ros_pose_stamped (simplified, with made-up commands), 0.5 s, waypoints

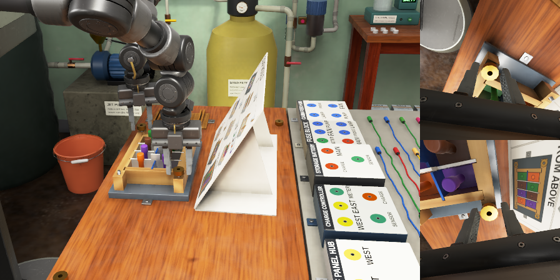R 536 -171 78, 0 2 -100, 100 -6 0, 37. L 416 84 77, 0 0 -100, 99 17 0, 37. Base. Camera 603 -1092 624, 1 89 -45, 100 -2 -2
right_pose: {position: {x: 0.5364, y: -0.1710, z: 0.0779}, orientation: {x: -0.727, y: -0.686, z: -0.005, w: 0.006}}
right_gripper: {position: 0.0372}
left_pose: {position: {x: 0.4160, y: 0.0838, z: 0.0774}, orientation: {x: 0.646, y: 0.763, z: 0.001, w: 0.002}}
left_gripper: {position: 0.0372}
base: {forward: 0.0000, left: 0.0000, turn_left: 0.000}

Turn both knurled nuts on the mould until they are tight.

right_pose: {position: {x: 0.5361, y: -0.1706, z: 0.0776}, orientation: {x: -0.439, y: -0.898, z: -0.003, w: 0.007}}
left_pose: {position: {x: 0.4159, y: 0.0846, z: 0.0771}, orientation: {x: 0.337, y: 0.941, z: 0.001, w: 0.001}}
base: {forward: -0.0002, left: 0.0000, turn_left: 0.000}
